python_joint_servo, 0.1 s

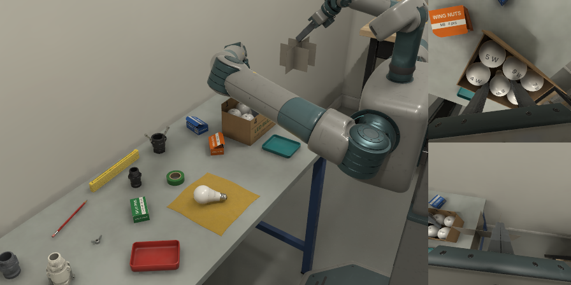R joints -11 90 38 127 79 -83 43, 523 -514 284, 63 -8 -77, -12 -99 0, 0. L joints 102 -7 -110 68 -53 71 -78, 565 -189 92, -24 -17 -96, 59 -81 0, 62. Torso joints 675. Base. Camera -82 1171 993, 43 -70 -57, -86 -50 -3
right.servo_j([-0.196, 1.568, 0.670, 2.221, 1.372, -1.446, 0.758])
right.gripper.move(0.000)
left.servo_j([1.779, -0.118, -1.914, 1.195, -0.932, 1.241, -1.362])
left.gripper.move(0.062)
torso.move(0.675)
base.move(0.000, 0.000, 0.000)

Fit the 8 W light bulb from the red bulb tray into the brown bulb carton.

left.servo_j([1.783, -0.118, -1.911, 1.194, -0.931, 1.244, -1.363])
